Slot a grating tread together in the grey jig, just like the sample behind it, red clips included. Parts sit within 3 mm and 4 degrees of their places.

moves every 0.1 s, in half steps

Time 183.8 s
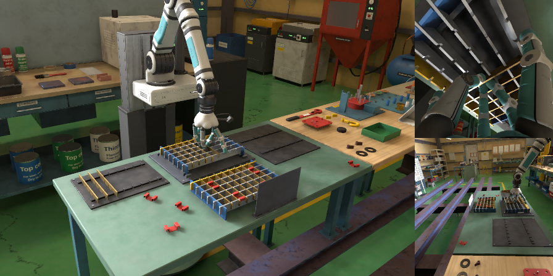C524 R502659593500600497420498439003t500492647i596469642m507508647r494508647l405469641e469515647

R496498498
hold
hold
R496500500t500503498m497497498r503497498
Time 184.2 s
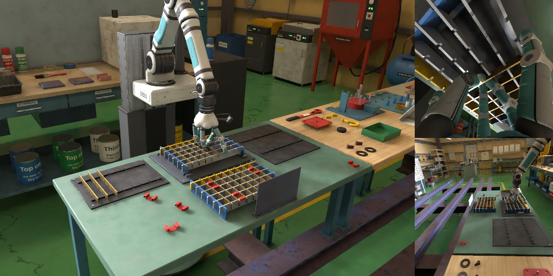C524 R502659593500600497420498439003t500492647i596469642m507507647r494507647l405469641e469515647

Rt500501499m499499499r501499499
R496498500t500500499m500501500r500501500
Rt500499500
Rm501501500r499501500
Rm501502500r499502500
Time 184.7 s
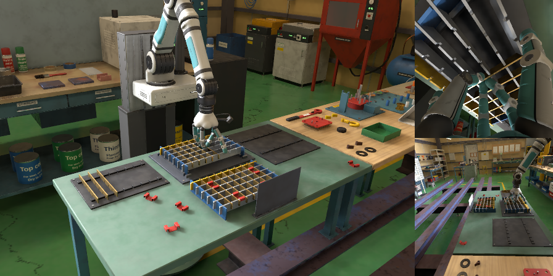C524 R502659593500600497420498439005t500489647i596469642m507508647r493508647l405469641e468515647

Rt500498499m502503500r498503500
Rt500495499i506498496m502504500r496506500l494498497
Ri511496492m502505500l491497494
Ri512496491m502505501r497506501l490497493
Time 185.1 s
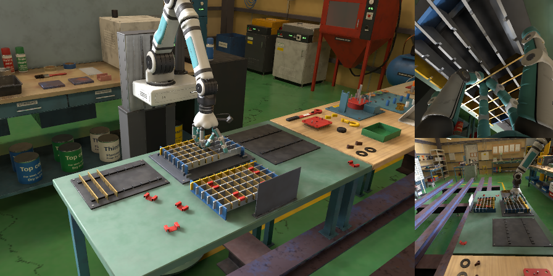C524 R502659593500600497420498439011t500486646i600467639m508510646r492511645l400468639e468515647

R498496500i510497492l490497493
R498486500i507498495m502503502r497504502
R494474498i505498496l495498496
R475466485m502500501r498500501l496499497
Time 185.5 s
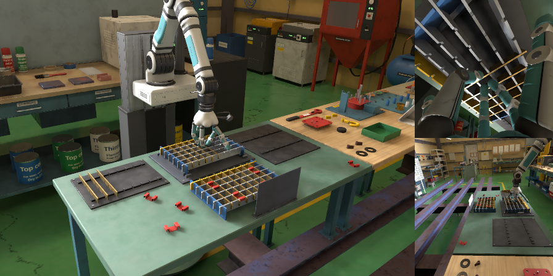C524 R502657593500600497420498439017t500485646i611464631m509514647r490515647l391465632e467514649

R453468470m500498500r501498500l497499497
R432474453i501500499
R418480441t500501500r502498499
R412486437l497499497
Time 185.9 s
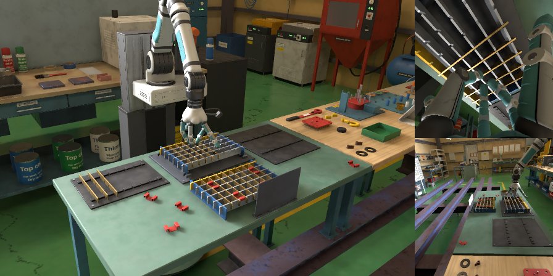C524 R491651585500600497420499439016t500484646i611464631m510513647r490513647l390464632e460513648

R412490439502500502500i503499497l496499496
R412492439r500499500
R412494439
R412496439
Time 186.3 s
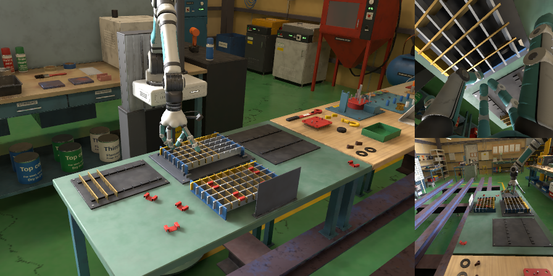C524 R469649569500600499421499439014t500485646i612464630m509512647r491512646l390465632e454515642

R412498437
R412500437
R412502439500502500500
R412502439
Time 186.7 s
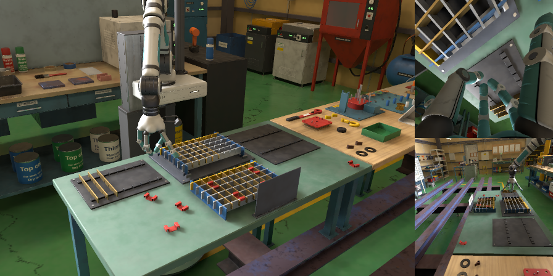C524 R450649555500600499420500440014t500485646i612464630m509512647r491512646l390465632e446520633

R414504439
R414506439
R414510439
R414514439
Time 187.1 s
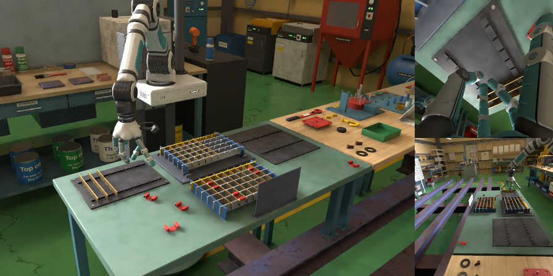C524 R431651541500600499420500440014t500485646i612464630m509512647r491512646l390465632e438528624

R416518441
R428526449
R442534460
R467532479
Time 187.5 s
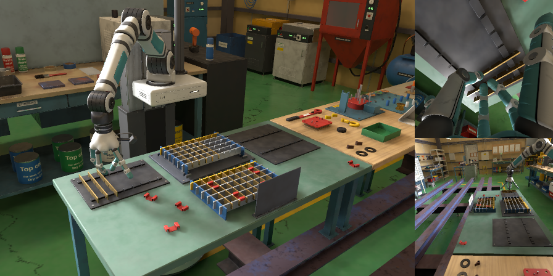C524 R415657530500600500420500440014t500485646i612464630m509512647r491512646l390465632e431540615

R490522494
R500510502
R502504504500500500500
R500502502
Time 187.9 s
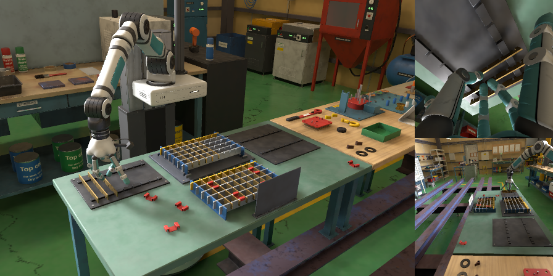C524 R413661529500600499420500440014t500485646i612464630m509512647r491512646l390465632e430542613

hold
R500498502
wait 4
R502498504
hold
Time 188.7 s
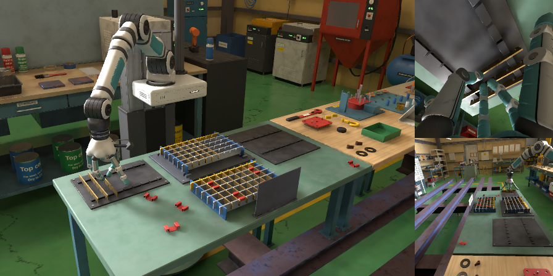C524 R413661529500600500420500440014t500485646i612464630m509512647r491512646l390465632e430542613

R502496504
hold
hold
R500510504
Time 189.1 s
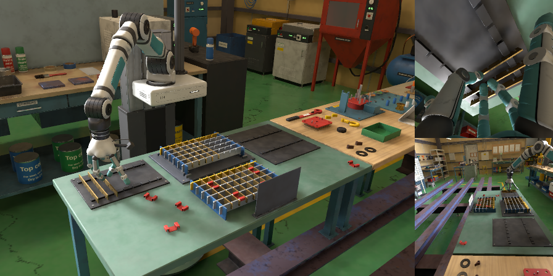C524 R413661529500600500420500440014t500485646i612464630m509512647r491512646l390465632e430542613

R502522506t500501500i501500499m498498499r501499500l497499497
R502526506t500504500m496495499r503496500
R500522504
R500514504t500504500m497496500r503496500
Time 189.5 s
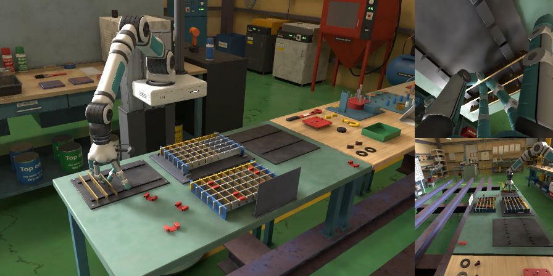C524 R414666529500600500420500440009t500488646i611464631m507510647r492510647l390465632e430545612

Rt500504500m497496500r504496500
Rt500504500m496495502r504495501
Rt500500499r505494502
Rt500503498i501500499m496497496r504497496l498499498
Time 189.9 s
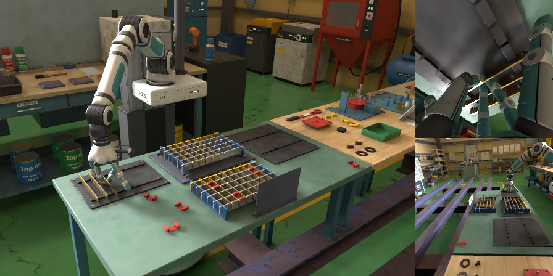C524 R414667530500600500420500440003t500491647i611464631m506507651r493507650l390465632e430545611

Rt500505497i498501502m496496494r505496494l501500501
Rt500507497i496501504m495495494r505495494l503501503
R500494502i495501504l504501503
R500486502m495495496l504501503
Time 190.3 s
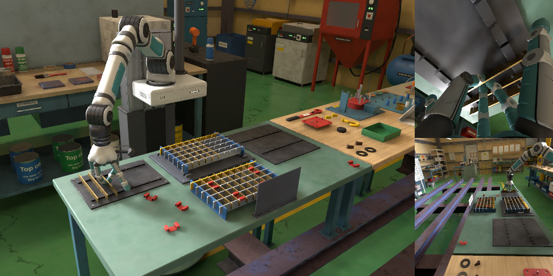C524 R414667530500600500420500440002t500491646i607465635m506506648r494507648l393466635e430545611

R500478502i496501503r505495496l503501502
R500472504i496501503l504501503
R500468504i496501503l505501503
R500472502i497501502l504501503
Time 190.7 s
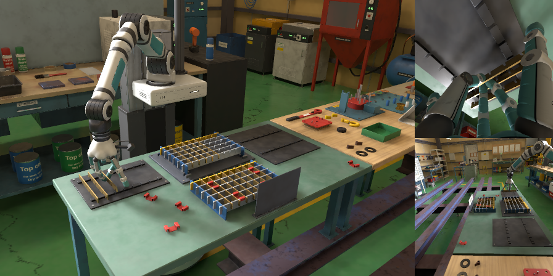C524 R414662530500600499420500440002t500492646i602467638m506507648r494507648l398467638e430542613

R500480502l503501502
Rl503501502
R500494502i498501501l501501501
Rl501501501
Ri497501501
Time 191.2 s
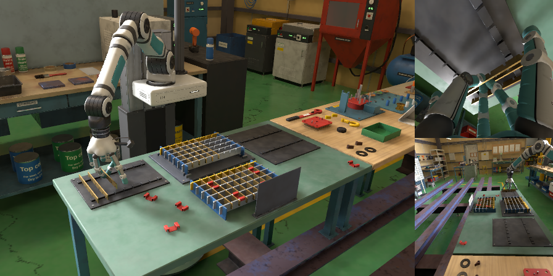C524 R414659529500600500420500440002t500492646i599468640m506507648r494507648l401468641e430541614

R502494504i497501502l500500499
R510484510
R523470519l500500499
R547462536l502501501
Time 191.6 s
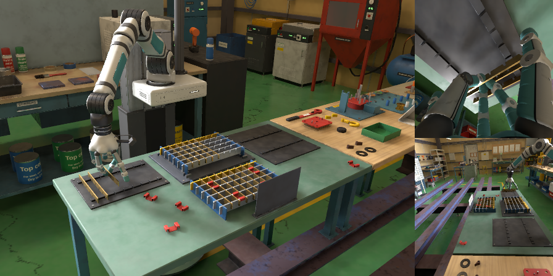C524 R416657531500600499420500440002t500492646i596469642m506507648r494507648l402468640e431538616

R570464553500500502500
R582470561
R586478563
R587484565
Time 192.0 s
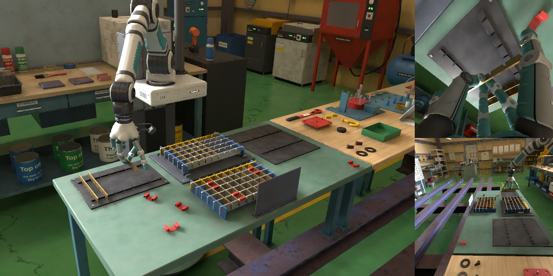C524 R433650543499600499420499440002t500492646i596469642m506507648r494507648l404469641e440527625

R585486565500500500500
R585488565
R587490565500500500500
R587492565
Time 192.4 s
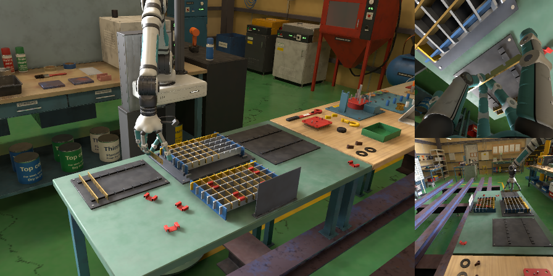C524 R452648557498600498420498440002t500492646i596469642m506507648r494507648l404469641e448519635

R587492565500500500500
R586494563
R585496565500500500500
R585498565
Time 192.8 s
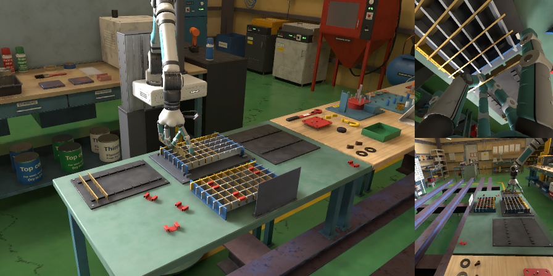C524 R469648569498600498420497440002t500492646i596469642m506507648r494507648l404469641e455514644

R584498563
R584500563500500500500
R584502563
R584506563
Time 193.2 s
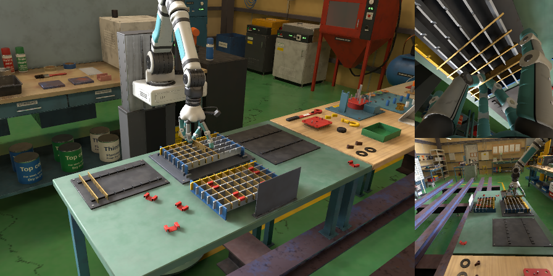C524 R490648585497600497420496440002t500492646i596469642m506507648r494507648l404469641e461512650

R584508563
R580512561500500500500
R570516553
R545516536
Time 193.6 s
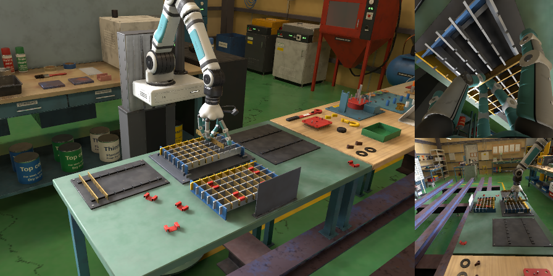C524 R506650597496600497420495440002t500492646i596469642m506507648r494507648l404469641e469513654

R521514517
R504508506
R500504500
hold
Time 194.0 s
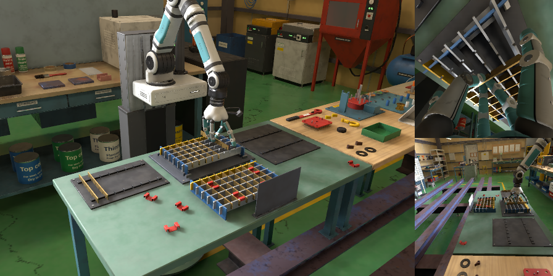C524 R511653600496600497420495440002t500492646i596469642m506507648r494507648l404469641e471514653

hold
R496498500
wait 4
R496500500
hold
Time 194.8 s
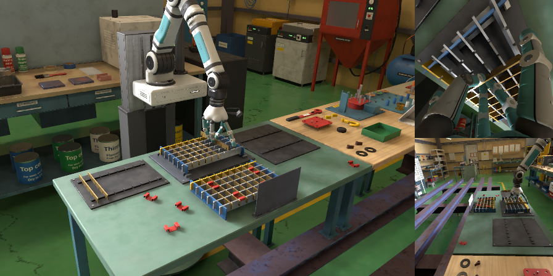C524 R511654600496600497420496440002t500492646i596469642m506507648r494507648l404469641e471514653

hold
R496498500
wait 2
R496500498500502500500
R494504494
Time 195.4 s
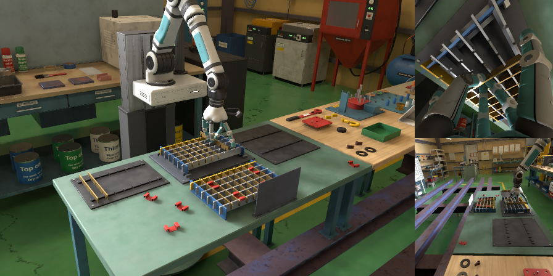C524 R511654600496600497419495441002t500492646i596469642m506507648r494507648l404469641e471514652

R492508494
R492510496500500498500
R492510496
R492510496
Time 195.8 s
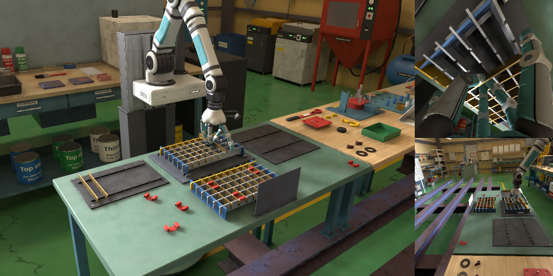C524 R509657598497600498419496441002t500492646i596469642m506506648r494507648l404469641e471515651

R494508496
R494504498
R496504498
R496504500
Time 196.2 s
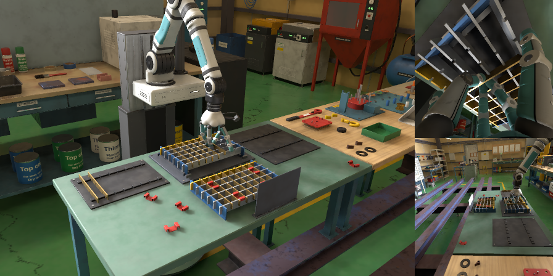C524 R509659598497600497419496441002t500492646i596469642m506506648r494507647l404469641e472516649

R496502500
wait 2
Rt500504498m496496497r504496497
R498498500t500501499m499499499r501499499
Rt500499500m500501500r500501500
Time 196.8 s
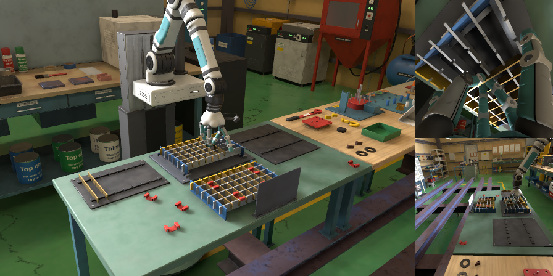C524 R509659598497600497419496441003t500491647i596469642m506507648r493507648l404469641e472516649

Rr500501500
Rm501501500r500501500
Rt500499500m501501500r499501500
Rt500497500m503503500r498503500
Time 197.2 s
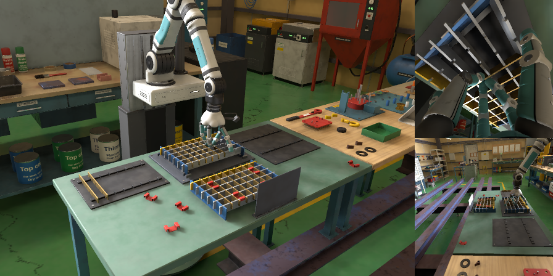C524 R509659598497600497419496441005t500489647i596469642m507507647r493508647l404469641e472516649

Rt500494500i505498496m505506500r497505500l494498497
Rt500496500i511496492m504507500r498505500l490496493
Ri512496491m504507500r498504500l488496491
R498496500i510497492r498503500l490496492
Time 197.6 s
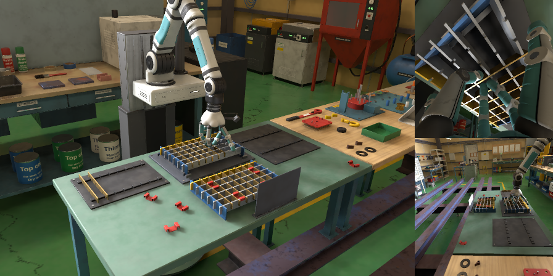C524 R509659598497600497419496441014t500485647i606465634m508512645r492512646l394466634e472516649

R496486500i507498494m504504501r498503500l493497494
R492472496m504503502l496499496
R473468483i503499498m501500501r499501500
R451470468502500500500m498498500r501499500
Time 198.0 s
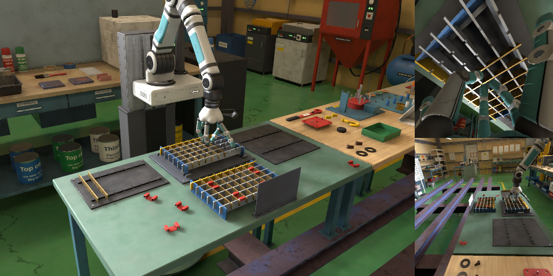C524 R505653595497600498419496441018t500484647i613463629m511515647r490514646l389464630e469514651

R428476451m498497500l499499499
R414480439
R409486435
R409490435500500500500r500499500
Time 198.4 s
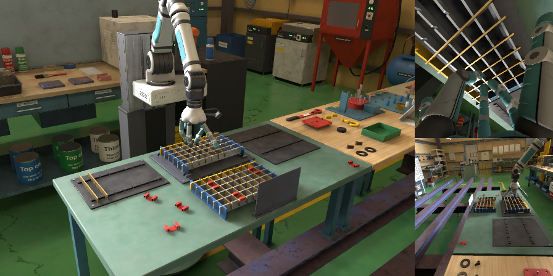C524 R489650584498600498419497441015t500484647i612463630m509513647r491513646l388463629e461513648

R408494437
R407494435
R410496437500500500500
R410498437i500500499
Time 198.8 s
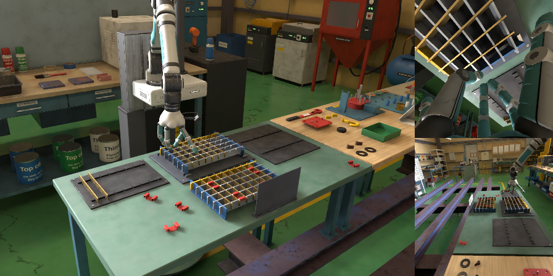C524 R467649568498600499419498441015t500484647i612463630m509513647r491512646l388463629e454515641

R409498435
R409498435500498500500i501500499
R410502437
R410504437i502499498
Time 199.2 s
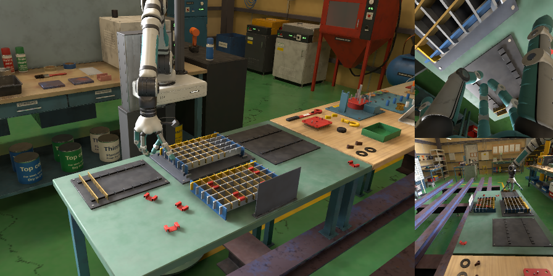C524 R447649553499600500420499440015t500485647i610464632m509513647r491512646l388463629e447520633

R410504437498500500500i504499496
R410504437i503499497
R410508437500500500500
R412510437i503499497
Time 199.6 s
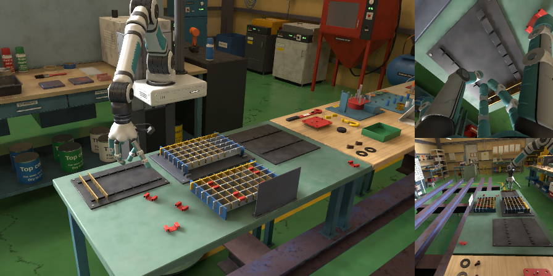C524 R427651539500600500420500440015t500485647i611464631m509513647r491512646l388463629e438529623

R412514437
R414518439498500500500
R424526449
R440532460
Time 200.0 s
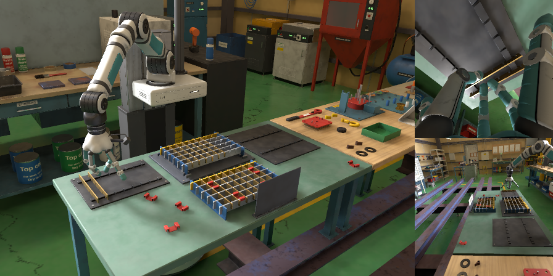C524 R409656526500600500420500440015t500485647i611464631m509513647r491512646l388463629e429542614

R467530477
R488522492
R498512502
R502504504
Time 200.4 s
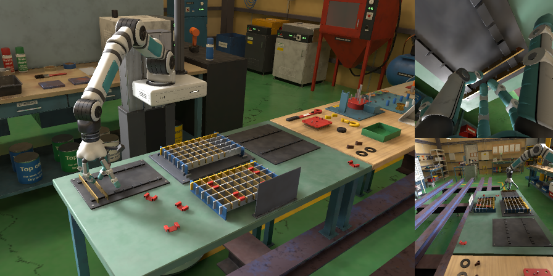C524 R406661524500600500420500440015t500485647i611464631m509513647r491512646l388463629e427548610

R502500502500500500500
hold
R500500502
hold
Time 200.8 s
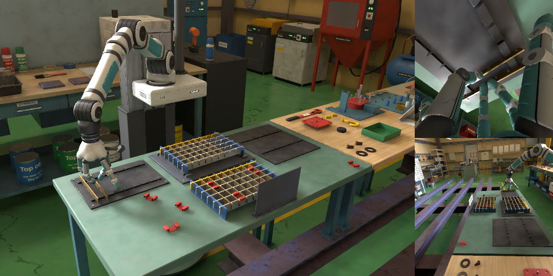C524 R407662524500600500420500440015t500485647i611464631m509513647r491512646l388463629e427548610

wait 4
R502496504
hold
R502496504
hold
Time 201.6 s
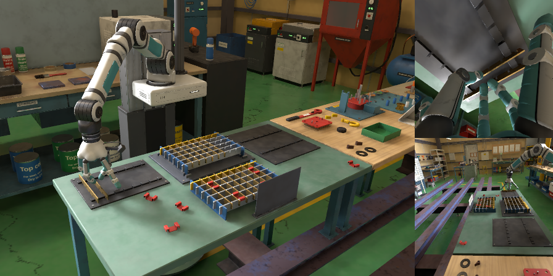C524 R407661524500600500420500440015t500485647i611464631m509513647r491512646l388463629e427548610

hold
R500508502
R500518504t500502500i501499498m499498500r501499500
R500524504t500506500m497496500r503496500
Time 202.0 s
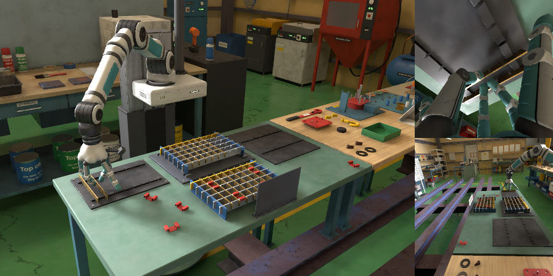C524 R407664524500600500420500440013t500486647i610464631m509512647r492512646l388463629e427549610

R500522504m497496500
R500512502t500506500i503499497m497495500r503496500
Rt500506500m496495500r503496500
Rt500506500m495494502r504495501
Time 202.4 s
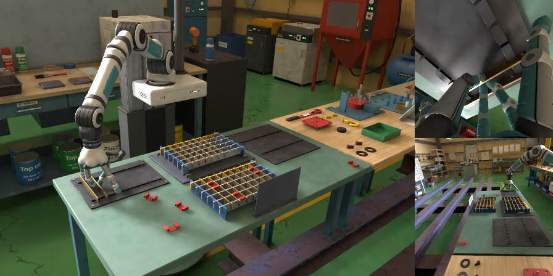C524 R407667524500600500420500440004t500492648i609464632m507508649r493508648l388463629e426550609

Rt500503498
Rt500506496i502500498m496495495r504496496l501501502
R500500502t500507495i499501501m495495492r504495494l504502504
Ri497501503l506502505
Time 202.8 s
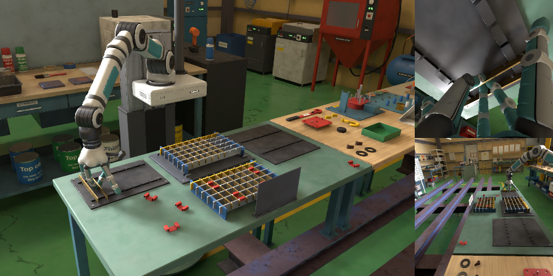C524 R407667524500600500420500440002t500493647i607465634m506507649r494507648l390464631e426551609

R500494504t500506496i497501503m496496495r504496496l506502505
R500486502i497501502l506502505
R500478502l506502505
R500470502i499500501m497496497l506502504
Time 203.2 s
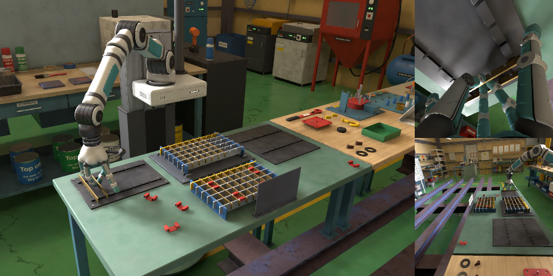C524 R407664524500600500420500440002t500493647i601467639m506508648r494508647l397466637e427549609

R500466504l506502504
R500472504
R500480502t500506497l505502503
hold
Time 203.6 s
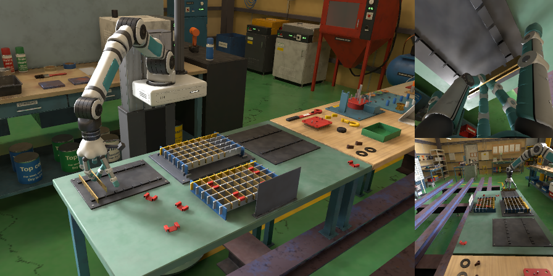C524 R407659524500600500420500440003t500493647i602466638m507508648r494508647l403469641e427547611

hold
hold
R510482512
R527468521
